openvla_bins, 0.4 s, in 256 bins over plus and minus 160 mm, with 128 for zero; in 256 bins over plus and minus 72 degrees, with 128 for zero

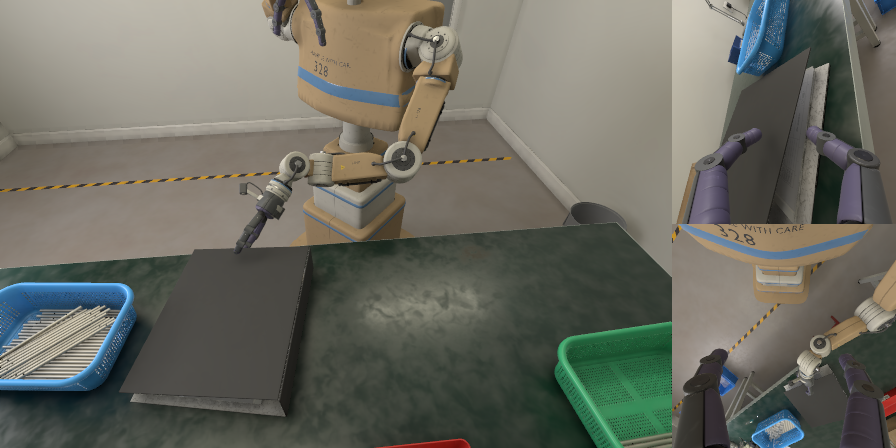R -87 -444 787, 2 72 69, 77 43 -47, 126, tips 0 -74 146, 0 74 147. L -220 58 788, -50 84 -19, -13 15 98, 52, tips 0 34 146, 0 -34 147. Camera 643, -2 -73 -69

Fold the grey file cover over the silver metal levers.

128 128 128 128 128 128 255 128 128 128 128 128 128 132 80 154 128 128 128 111 128 128 128 128 128 128
